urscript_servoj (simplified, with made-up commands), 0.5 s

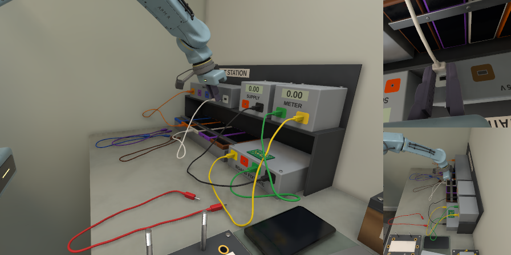R joints -3 48 16 74 -40 44 20, 748 127 187, 42 -1 -91, 1 100 0, 15. Torso joints 574. Base. Camera 380 -433 275, 44 85 -28, 89 -45 2
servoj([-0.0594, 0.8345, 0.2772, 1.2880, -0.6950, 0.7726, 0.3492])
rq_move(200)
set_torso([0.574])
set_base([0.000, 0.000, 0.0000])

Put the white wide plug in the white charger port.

servoj([-0.0613, 0.8411, 0.2754, 1.2761, -0.6951, 0.7773, 0.3461])
rq_move(255)
